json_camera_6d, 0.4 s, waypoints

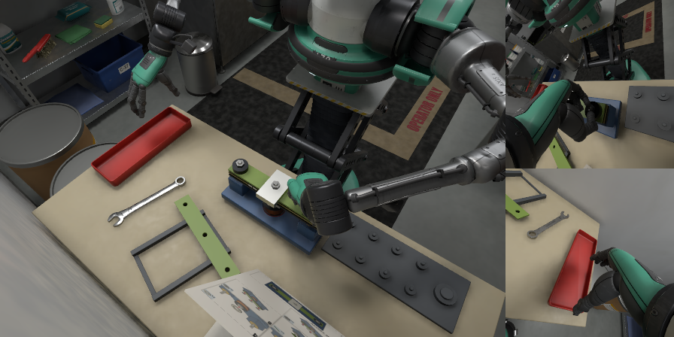R -260 -181 876, 4 60 80, -74 56 -38, 96, tips 15 -12 123, 21 106 124, 4 106 125, -13 107 122, -28 104 102. L 126 87 664, 4 60 80, 3 80 -60, 5, tips 17 -32 106, 18 -61 108, 6 -43 73, -10 -40 65, -21 -39 58. Base. Camera 1542, -3 -60 -80
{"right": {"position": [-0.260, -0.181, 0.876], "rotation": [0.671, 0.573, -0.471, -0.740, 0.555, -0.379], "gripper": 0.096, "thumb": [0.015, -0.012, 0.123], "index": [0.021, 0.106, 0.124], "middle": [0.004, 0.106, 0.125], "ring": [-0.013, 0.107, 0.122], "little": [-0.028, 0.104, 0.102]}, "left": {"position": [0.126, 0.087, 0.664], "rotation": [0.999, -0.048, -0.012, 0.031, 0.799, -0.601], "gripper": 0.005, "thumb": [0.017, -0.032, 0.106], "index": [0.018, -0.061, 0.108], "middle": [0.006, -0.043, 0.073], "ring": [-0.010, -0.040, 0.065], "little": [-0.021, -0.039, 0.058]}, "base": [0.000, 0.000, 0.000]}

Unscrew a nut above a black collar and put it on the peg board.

{"right": {"position": [-0.259, -0.182, 0.876], "rotation": [0.671, 0.574, -0.470, -0.741, 0.555, -0.379], "gripper": 0.096, "thumb": [0.015, -0.012, 0.123], "index": [0.021, 0.106, 0.124], "middle": [0.004, 0.106, 0.125], "ring": [-0.013, 0.107, 0.122], "little": [-0.028, 0.104, 0.102]}, "left": {"position": [0.128, 0.090, 0.663], "rotation": [0.578, -0.667, 0.470, 0.815, 0.444, -0.372], "gripper": 0.000, "thumb": [0.019, -0.045, 0.100], "index": [0.021, -0.045, 0.100], "middle": [0.006, -0.043, 0.069], "ring": [-0.010, -0.040, 0.061], "little": [-0.021, -0.040, 0.055]}, "base": [0.000, 0.000, 0.000]}
